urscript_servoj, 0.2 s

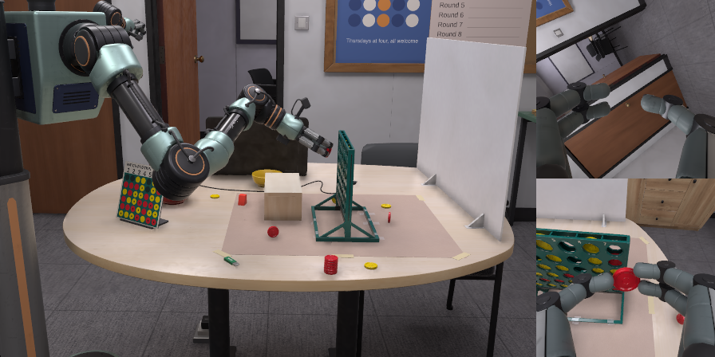R joints 2 41 120 -7 -84 142, 533 -508 251, 59 -62 -51, -68 -73 10, 22, tips 0 -21 129, 12 16 129, -12 21 131. L joints 40 33 118 1 -100 -1, 603 461 488, 76 50 -42, -57 19 -80, 32, tips 0 25 130, 12 -24 131, -12 -24 131. Torso joints 697. Base. Camera -554 -1341 570, 69 67 -28, 70 -72 0
servoj([0.0284, 0.7110, 2.0902, -0.1291, -1.4697, 2.4704]) # right
rq_move(210) # right
set_thumb([0.000, -0.021, 0.129]) # right
set_index([0.012, 0.016, 0.129]) # right
set_middle([-0.012, 0.021, 0.131]) # right
servoj([0.6974, 0.5692, 2.0675, 0.0091, -1.7487, -0.0223]) # left
rq_move(191) # left
set_thumb([0.000, 0.025, 0.130]) # left
set_index([0.012, -0.024, 0.131]) # left
set_middle([-0.012, -0.024, 0.131]) # left
set_torso([0.697])
set_base([0.000, 0.000, 0.0000])

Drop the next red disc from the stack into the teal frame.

servoj([0.0790, 0.5315, 2.0422, -0.4060, -1.3444, 2.3884]) # right
rq_move(240) # right
set_thumb([0.000, -0.016, 0.127]) # right
set_index([0.012, 0.015, 0.129]) # right
set_middle([-0.012, 0.014, 0.129]) # right
servoj([0.6970, 0.5698, 2.0671, 0.0099, -1.7478, -0.0219]) # left
set_thumb([0.000, 0.026, 0.129]) # left
set_index([0.012, -0.023, 0.131]) # left
set_base([0.000, 0.000, 0.0001])
